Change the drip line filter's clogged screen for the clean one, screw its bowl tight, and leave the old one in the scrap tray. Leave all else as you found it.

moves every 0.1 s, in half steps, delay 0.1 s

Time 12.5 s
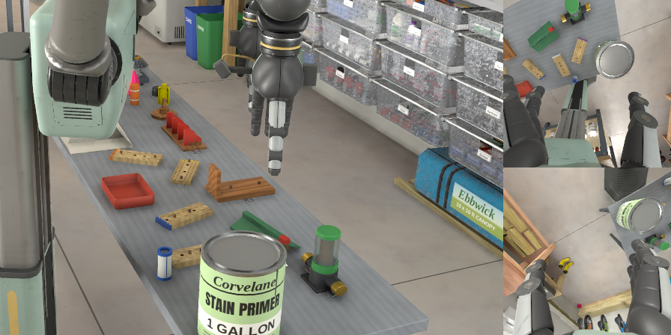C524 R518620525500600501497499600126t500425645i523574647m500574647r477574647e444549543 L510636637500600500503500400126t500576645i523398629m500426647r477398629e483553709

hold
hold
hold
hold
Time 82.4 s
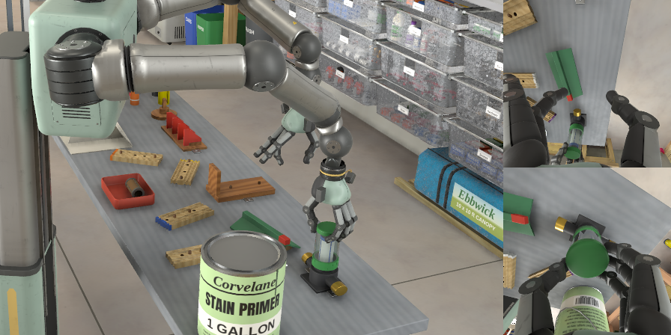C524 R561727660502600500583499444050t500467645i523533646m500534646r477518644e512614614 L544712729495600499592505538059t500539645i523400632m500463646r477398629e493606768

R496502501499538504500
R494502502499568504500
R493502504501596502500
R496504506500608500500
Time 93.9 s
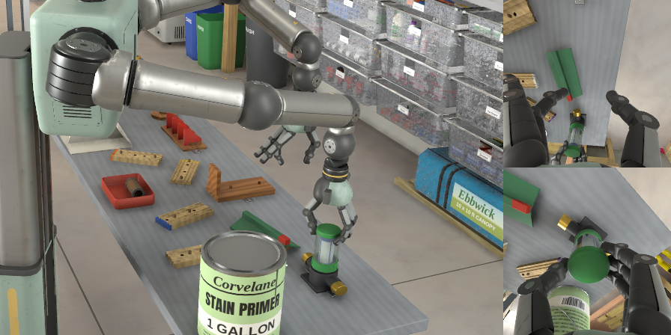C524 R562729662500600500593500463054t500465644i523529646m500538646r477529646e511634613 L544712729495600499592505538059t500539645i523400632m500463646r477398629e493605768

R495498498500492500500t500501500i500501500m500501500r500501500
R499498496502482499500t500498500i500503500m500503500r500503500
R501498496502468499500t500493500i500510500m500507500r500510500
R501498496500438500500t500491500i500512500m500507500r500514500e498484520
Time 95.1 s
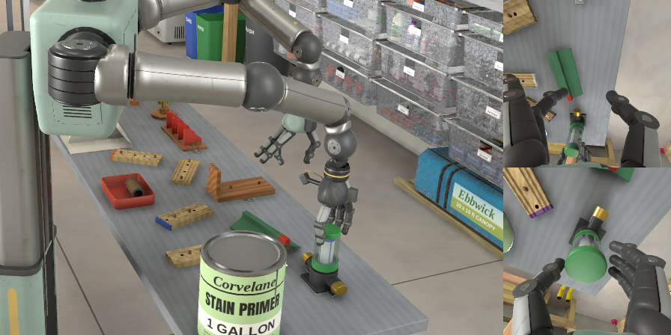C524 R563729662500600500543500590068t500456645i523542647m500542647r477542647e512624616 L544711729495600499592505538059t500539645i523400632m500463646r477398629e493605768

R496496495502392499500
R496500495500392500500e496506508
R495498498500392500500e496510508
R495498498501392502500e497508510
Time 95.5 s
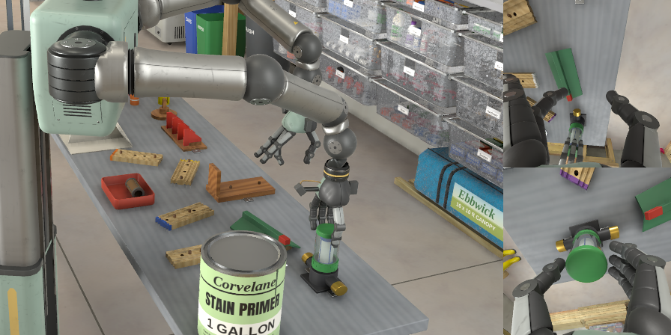C524 R563729662500600500462500593068t500456645i523542647m500542647r477542647e512622616 L544712729495600499592505538059t500539645i523400632m500463646r477398629e493605768

R497496497502390499500e499502504
R496498495502390499500e499506503
R496498495500390500500e497506510
R495500498500392500500e498506513
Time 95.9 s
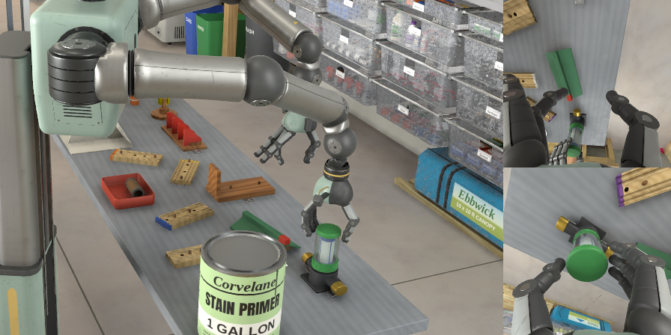C524 R563728662500600500406500535068t500456645i523542647m500542647r477542647e512622615 L544711729495600499592505538059t500539645i523400632m500463646r477398629e493605768

R497496497502390499500e500500506
R496498495502392499500e499504503
R496498495500392500500e496508508
R497498497500390500500e495508510
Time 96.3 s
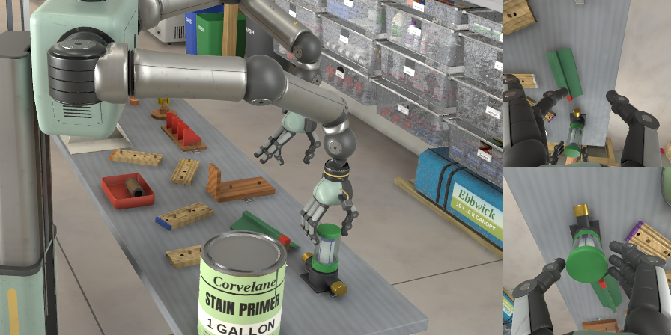C524 R562729662500600500411500455068t500456645i523542647m500542647r477542647e512621615 L544712729495600499592505538059t500539645i523400632m500463646r477398629e493605768

R497498499502392499500e498504507
R499498496502392499500e500504506
R498498494500390500500e497508510
R497498497500392500500e498510511
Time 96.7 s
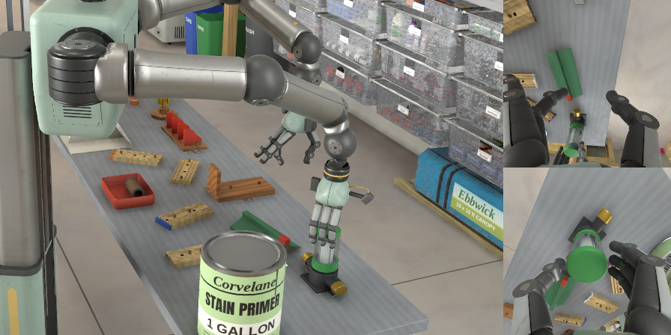C524 R563729661500600500472500404068t500456645i523542647m500542647r477542647e512621615 L544712729495600499592505538059t500539645i523400632m500463646r477398629e493605768

R497498499502396499500t500502500i500498500m500498500r500498500
R497498499502420499500t500505500i500495500m500495500r500495500
R497496499500452500500t500509500i500491500m500491500r500491500
R496496499500492500500t500511500i500489500m500489500r500489500
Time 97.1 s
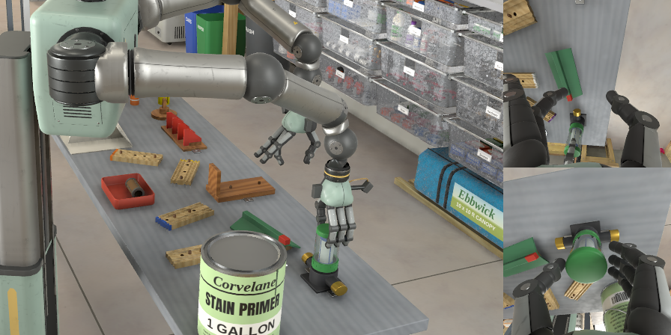C524 R563729661500600500544500410065t500458645i523540647m500540647r477540647e512620616 L544712729495600499592505538059t500539645i523400632m500463646r477398629e493605768

R494498502500530500500t500503500i500498500m500498500r500498500
R494500502500568500500t500513498i500495499m500494499r500495499
R496500499500596500500t500525493i500490497m500485497r500490497
R497498497500608500500t500532489i500485496m500479495r500485496
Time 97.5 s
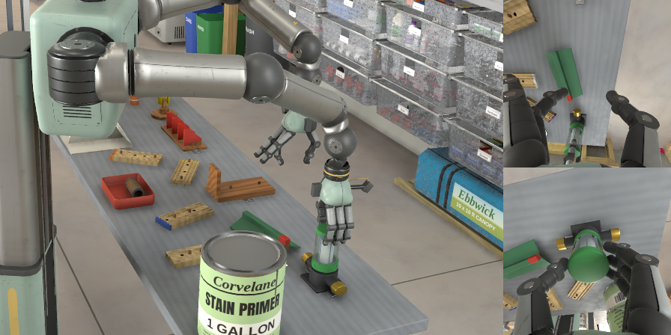C524 R563728662500600500527500404056t500464645i523533647m500538647r477533647e512621616 L544712729495600499592505538059t500539645i523400632m500463646r477398629e493605768

R497498497500610500500t500529490m500477495r500486497
R496498495500610500500t500532488i500485497m500472494r500482496
R496498495500610500500
R496498495500610500500r500483496
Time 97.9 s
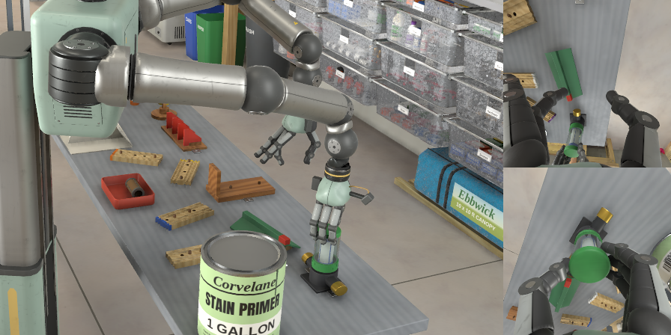C524 R563729662500600500448500415052t500468644i523529646m500538647r477530646e512627615 L544712729495600499592505538059t500539645i523400632m500463646r477398629e493605768

R496498495500610500500
R494498496498610501500e493510511
R494498496498610501500
R495498498499610498500e500502506
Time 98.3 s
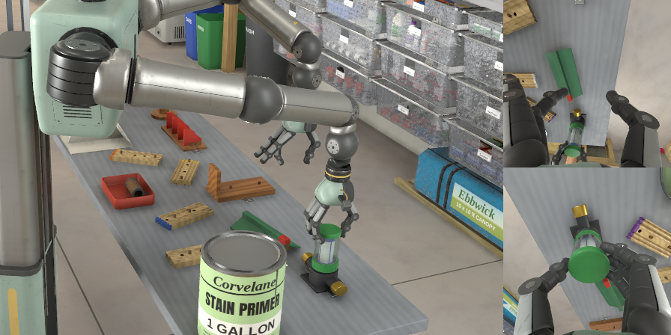C524 R563729662500600500402500482052t500467644i523528646m500537647r477530646e511631615 L544712729495600499592505538059t500539645i523400632m500463646r477398629e493605768

R495498498499610498500e499496504
R495498498500608500500e499498509
R495498498500608500500e498502507
R495498498500610500500
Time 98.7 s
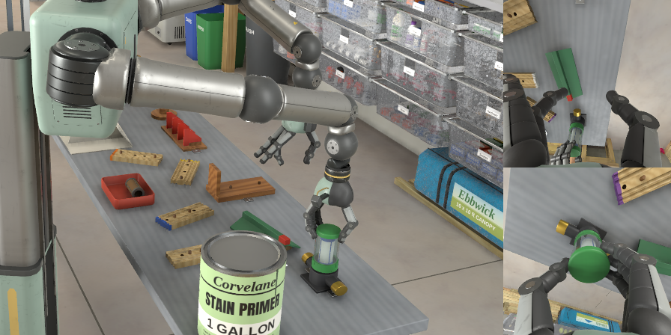C524 R563729661500600500420500560052t500467644i523528646m500537647r477530646e511631614 L544712729495600499592505538059t500539645i523400632m500463646r477398629e493606768

R495498498497612499500e497502510
R495498498497610499500e500496513
R496498499499610498500e500498506
R496498499500612500500e499502509
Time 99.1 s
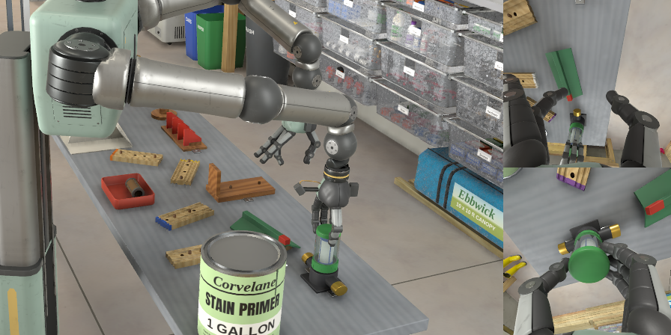C524 R562729661500600500490500600052t500467644i523528646m500537647r477529646e512631613 L544712729495600499592505538059t500539645i523400632m500463646r477398629e493606768

R496498499498612501500
R497498499498612501500e494508515
R497498499498610501500e496498514
R497498499498608501500e497498516
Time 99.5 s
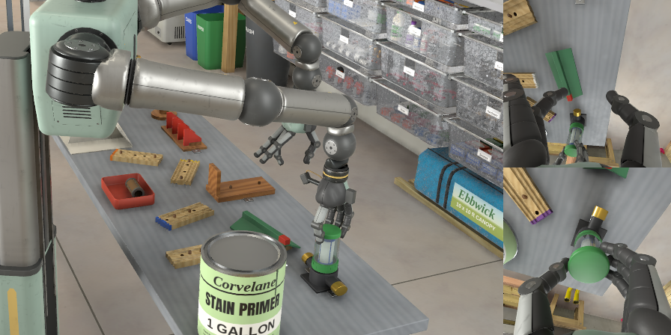C524 R562729661500600501568500573052t500467644i523528646m500537647r477529646e512632613 L544712729495600499592505538059t500539645i523400632m500463646r477398629e493606768

R497498497498608501500
R497500497498610501500e492514513
R497500497498606501500
R497498497498582501500t500533488r500485497
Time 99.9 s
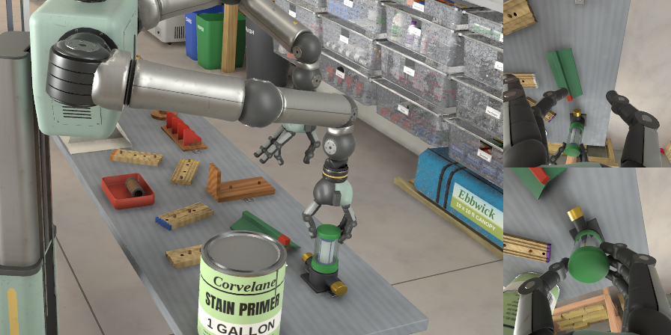C524 R562729662500600501600500500052t500467644i523528646m500537647r477529646e511633613 L544712729495600499592505538059t500539645i523400632m500463646r477398629e493605768

R497498497501552502500
R496498495501524502500
hold
hold
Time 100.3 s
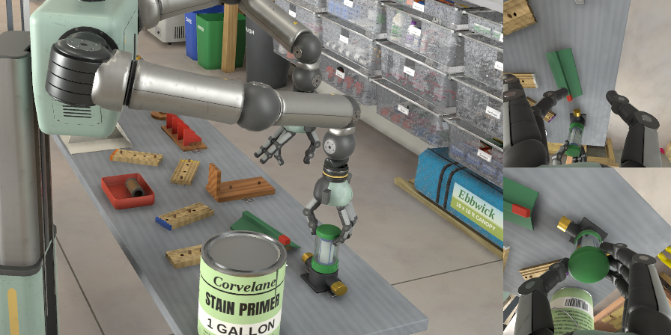C524 R562729662500600500591500458052t500467644i523528646m500537647r477529646e511635613 L544712729495600499592505538059t500539645i523400632m500463646r477398629e493605768

Rt500525492i500490498m500480496r500489498
Rt500509498i500497499m500493499r500496499
Rt500499500i500501500m500500501r500501500
R494498496501498502500m500501500
R494498496501496502500i500501500m500501500r500501500
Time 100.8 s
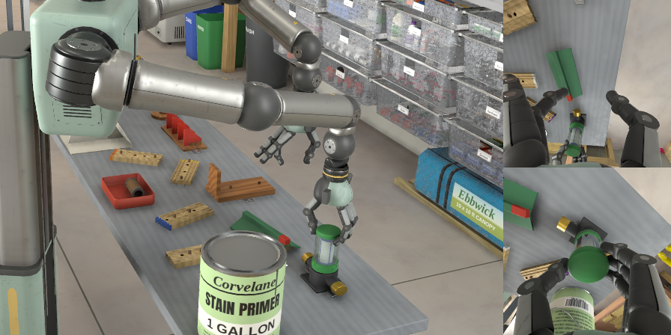C524 R562729662500600500591500458055t500465644i523529646m500538647r477530646e511635614 L544712729495600499592505538059t500539645i523400632m500463646r477398629e493605768

R494500496500492500500t500500499i500501500m500501500r500501500
R498498494500482500500t500498500i500503500m500503500r500503500
R501498496500470500500t500494500i500510500m500507500r500510500
R501498496502438499500t500491500i500513500r500511500
